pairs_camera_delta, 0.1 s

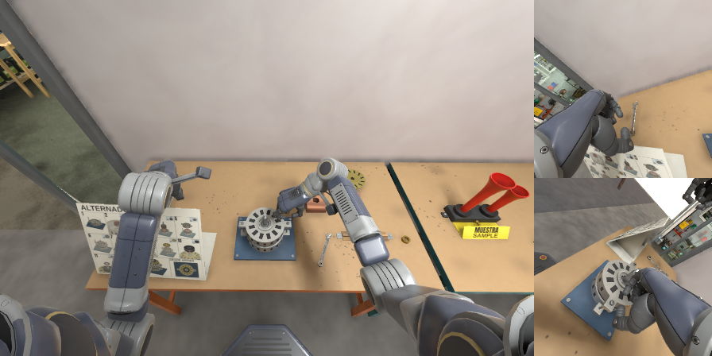R 73 138 744, -2 65 76, -99 11 -12, 11, tips 18 29 107, 18 65 108, 7 44 75, -10 40 66, -21 39 59. L -250 25 604, -4 46 89, 40 82 -41, 11, tips 17 -28 106, 18 -64 108, 6 -44 74, -10 -40 66, -21 -39 60. Base. Head 0 50. Camera 811, 0 -64 -77

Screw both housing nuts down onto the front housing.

R: position x=-1 y=+0 z=+2 grip=+1 thumb thumb_x=+0 thumb_y=-3 thumb_z=-1 index index_x=+0 index_y=-2 index_z=-1 middle middle_x=+0 middle_y=+0 middle_z=+0 ring ring_x=+0 ring_y=+0 ring_z=+0 little little_x=+0 little_y=+0 little_z=+0 | L: position x=+45 y=+19 z=+15 rotation rx=-2.1 ry=-2.1 rz=-4.1 grip=+1 thumb thumb_x=-1 thumb_y=+3 thumb_z=+0 index index_x=+0 index_y=+1 index_z=-1 middle middle_x=+0 middle_y=+0 middle_z=+0 ring ring_x=+0 ring_y=+0 ring_z=+0 little little_x=+0 little_y=+0 little_z=+0 | base forward=+0 left=+0 turn_left=+0.0
